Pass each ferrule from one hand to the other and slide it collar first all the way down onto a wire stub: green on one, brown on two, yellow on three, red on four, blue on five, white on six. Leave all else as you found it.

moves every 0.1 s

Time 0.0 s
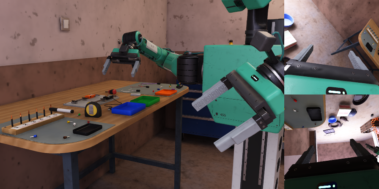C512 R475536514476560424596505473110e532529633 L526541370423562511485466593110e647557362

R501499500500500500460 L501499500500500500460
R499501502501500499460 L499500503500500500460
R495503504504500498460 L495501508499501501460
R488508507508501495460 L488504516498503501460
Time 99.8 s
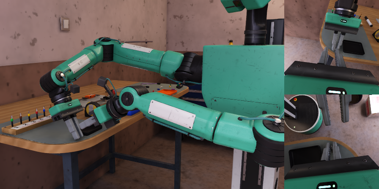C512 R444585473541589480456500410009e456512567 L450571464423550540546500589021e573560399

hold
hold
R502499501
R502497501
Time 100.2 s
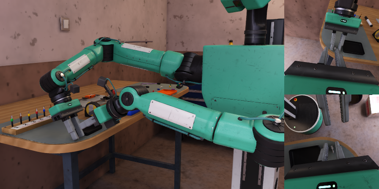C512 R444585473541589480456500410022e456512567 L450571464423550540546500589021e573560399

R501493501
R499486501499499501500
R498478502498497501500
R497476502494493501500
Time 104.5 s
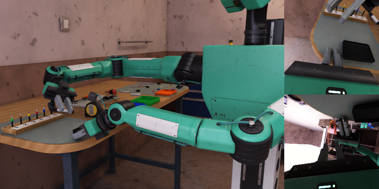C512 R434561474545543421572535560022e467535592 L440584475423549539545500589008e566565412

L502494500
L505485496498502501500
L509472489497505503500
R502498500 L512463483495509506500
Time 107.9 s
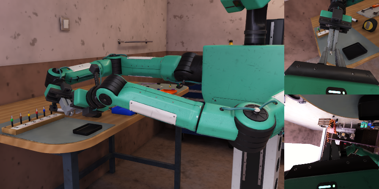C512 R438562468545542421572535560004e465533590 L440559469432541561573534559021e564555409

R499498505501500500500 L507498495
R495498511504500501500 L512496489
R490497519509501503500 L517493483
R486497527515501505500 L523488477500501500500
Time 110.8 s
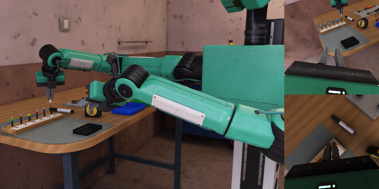C512 R396563541475586544588502547004e465532590 L455551453433541561574534558021e577554392

hold
R502498500
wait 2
R501499500501500500500
R501501500
R502503500501500501500
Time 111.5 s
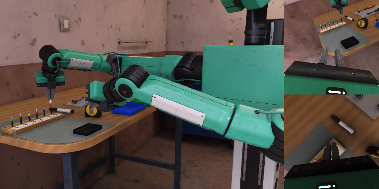C512 R396563541475586545588501547004e465532590 L455551453433541561574534558021e577554392

R502505501
R501506501
R501507501
R502508500
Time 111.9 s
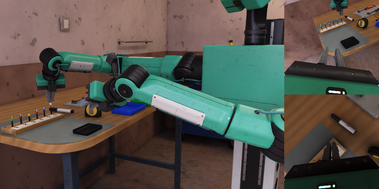C512 R396567541474585545588501547004e466533591 L455551453433541561574534558021e577554392

R502509500
R501508501
R501506501
R502503500
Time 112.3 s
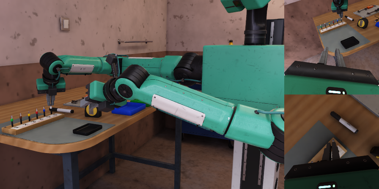C512 R396571541474585545588501547004e466533591 L455551453433541561574534558021e577554392

R502501500
hold
hold
R502499500500500500518
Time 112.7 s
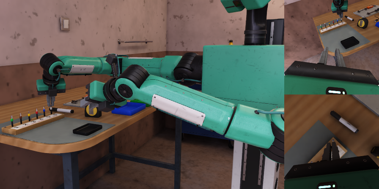C512 R396571541474585545588502547004e466534591 L455551453433541561574534558021e577554392

hold
hold
hold
hold
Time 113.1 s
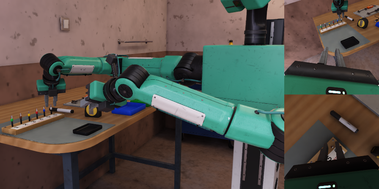C512 R396571541474585545588501547022e466534591 L455551453433541561574534558021e577554392

R502494500
R502487498
R504474494
R506463491
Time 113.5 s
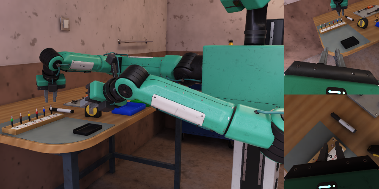C512 R396564539474585545588502547022e465532590 L455551453433541561574534558021e577554392

R507465491
R506475493
R504480493500499500500
R504480493e497481492
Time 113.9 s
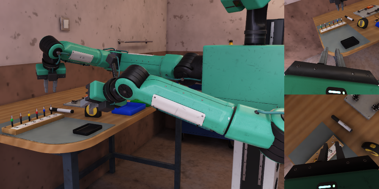C512 R398554536474585545588501548022e464527588 L455551453433541561574534558021e577554392

R504479493e498478494
R505477493500500500500e499476494
R506475492e499474492
R505477493e500476493
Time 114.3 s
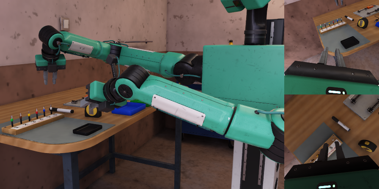C512 R400544533474585546588501548022e463518585 L455551453433541561574534558021e577554392

R504485495
R503494498
hold
hold
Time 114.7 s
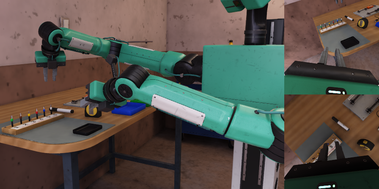C512 R400542532474585546588501548022e463514584 L455551453433541561574534558021e577554392

hold
hold
hold
hold
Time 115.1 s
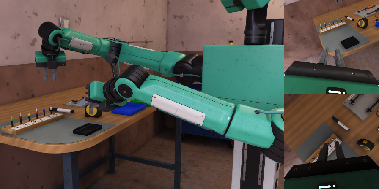C512 R400542532474585546588501548022e463514584 L455551453433541561574534558021e577554392

hold
hold
hold
hold
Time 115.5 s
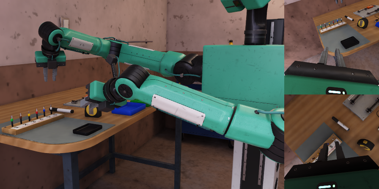C512 R400542532474585546588501548022e463514584 L455551453433541561574534558021e577554392

done
